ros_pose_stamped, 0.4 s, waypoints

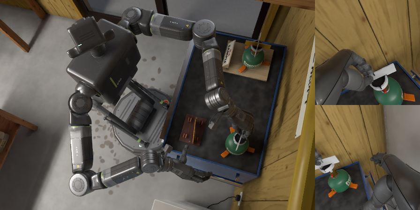R 550 -176 171, 28 71 -64, 93 -36 0, 96, tips 16 -26 115, 21 119 116, 3 119 117, -12 120 113, -28 115 94. L 655 3 192, 20 -17 -97, -97 -14 -17, 0, tips 15 -40 124, 24 -53 125, 6 -53 125, -10 -42 56, -22 -41 51. Base. Camera 624 -323 1424, -26 21 -94, 86 50 -13
right_pose: {position: {x: 0.5495, y: -0.1764, z: 0.1709}, orientation: {x: -0.748, y: -0.510, z: -0.349, w: 0.239}}
right_gripper: {position: 0.0960}
right_thumb: {thumb_x: 0.0156, thumb_y: -0.0255, thumb_z: 0.1150}
right_index: {index_x: 0.0214, index_y: 0.1192, index_z: 0.1162}
right_middle: {middle_x: 0.0034, middle_y: 0.1194, middle_z: 0.1170}
right_ring: {ring_x: -0.0122, ring_y: 0.1204, ring_z: 0.1129}
right_little: {little_x: -0.0283, little_y: 0.1154, little_z: 0.0939}
left_pose: {position: {x: 0.6554, y: 0.0027, z: 0.1915}, orientation: {x: -0.745, y: 0.654, z: -0.132, w: 0.000}}
left_gripper: {position: 0.0000}
left_thumb: {thumb_x: 0.0147, thumb_y: -0.0405, thumb_z: 0.1240}
left_index: {index_x: 0.0236, index_y: -0.0534, index_z: 0.1252}
left_middle: {middle_x: 0.0063, middle_y: -0.0534, middle_z: 0.1250}
left_ring: {ring_x: -0.0099, ring_y: -0.0422, ring_z: 0.0561}
left_little: {little_x: -0.0217, little_y: -0.0415, little_z: 0.0513}
base: {forward: 0.0000, left: 0.0000, turn_left: 0.000}

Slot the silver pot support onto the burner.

right_pose: {position: {x: 0.5495, y: -0.1766, z: 0.1709}, orientation: {x: -0.749, y: -0.510, z: -0.349, w: 0.239}}
right_gripper: {position: 0.0956}
right_thumb: {thumb_x: 0.0155, thumb_y: -0.0257, thumb_z: 0.1149}
right_index: {index_x: 0.0214, index_y: 0.1200, index_z: 0.1159}
right_middle: {middle_x: 0.0035, middle_y: 0.1194, middle_z: 0.1169}
right_ring: {ring_x: -0.0120, ring_y: 0.1197, ring_z: 0.1136}
right_little: {little_x: -0.0285, little_y: 0.1169, little_z: 0.0930}
left_pose: {position: {x: 0.6556, y: 0.0031, z: 0.1823}, orientation: {x: -0.745, y: 0.654, z: -0.132, w: 0.000}}
left_thumb: {thumb_x: 0.0163, thumb_y: -0.0568, thumb_z: 0.1178}
left_index: {index_x: 0.0219, index_y: -0.0457, index_z: 0.1217}
left_middle: {middle_x: 0.0061, middle_y: -0.0455, middle_z: 0.1210}
left_ring: {ring_x: -0.0104, ring_y: -0.0418, ring_z: 0.0566}
left_little: {little_x: -0.0210, little_y: -0.0406, little_z: 0.0519}
base: {forward: 0.0000, left: 0.0001, turn_left: 0.000}
